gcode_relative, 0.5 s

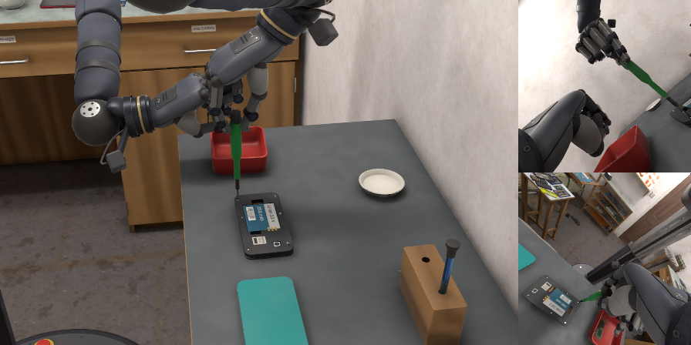R 419 -49 1021, -2 6 -100, -95 -32 0, 1, tips 16 37 124, 15 62 125, 7 45 63, -10 43 56, -22 42 51. L 409 65 961, 83 26 -49, -51 2 -86, 0, tips 21 -44 81, 17 -48 124, 6 -44 74, -10 -40 66, -23 -38 60. Base. Camera 509 -868 1489, -6 83 -56, 100 7 -1

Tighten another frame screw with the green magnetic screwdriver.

T1 G91 G1 X-0.1 Y0.4 Z-2.3 A0.0 B0.0 C-0.5 S0.0
T1 M100 (thumb) -1.4 -0.7 0.0
